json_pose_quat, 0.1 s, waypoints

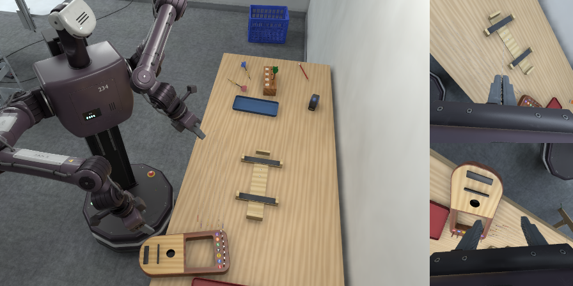R 583 -49 951, 6 34 -94, -100 8 -4, 67. L 454 243 1064, 30 45 -84, 94 3 35, 1. Camera 1104 -138 1879, -55 37 -75, 56 83 1
{"right": {"position": [0.583, -0.049, 0.951], "rotation": [0.140, -0.670, 0.721, 0.106], "gripper": 0.067}, "left": {"position": [0.454, 0.243, 1.064], "rotation": [0.037, -0.638, -0.717, -0.278], "gripper": 0.001}}

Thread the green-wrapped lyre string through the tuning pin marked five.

{"right": {"position": [0.589, -0.046, 0.942], "rotation": [0.172, -0.627, 0.750, 0.118]}, "left": {"position": [0.463, 0.248, 1.074], "rotation": [0.039, -0.699, -0.662, -0.268], "gripper": 0.004}}
